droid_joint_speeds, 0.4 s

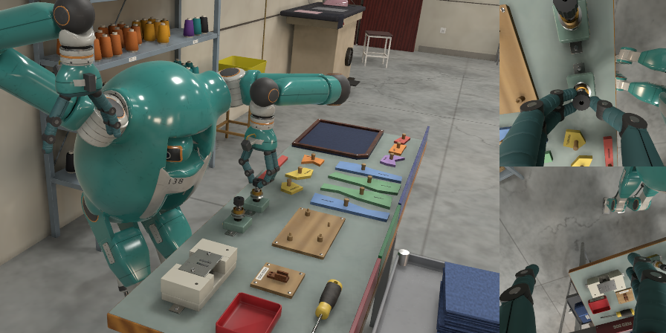R joints 79 139 -26 112 -44 105 109, 285 -419 1127, 0 0 -100, 0 100 0, 126, tips 0 -75 146, 12 74 147, -12 74 147. L joints 117 48 -66 120 -78 95 -74, 376 29 930, 0 -1 -100, -99 -12 0, 16, tips 0 17 145, 12 -16 146, -12 -15 146. Torso joints 381. Base. Camera 1158 -962 1495, -58 71 -39, 76 65 6

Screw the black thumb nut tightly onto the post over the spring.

[0.00, 0.00, 0.00, 0.00, 0.00, 0.00, 0.00, 0.00, 0.000, 0.000, 0.000, 0.000, 0.000, 0.000, 0.000, 0.000, 0.000, -0.13, -0.05, 0.16, -0.01, -0.06, 0.15, -2.06, 0.99, 0.000, 0.000, 0.000, 0.000, 0.000, 0.000, 0.000, 0.000, 0.000, -0.001, 0.000, 0.000, 0.000]
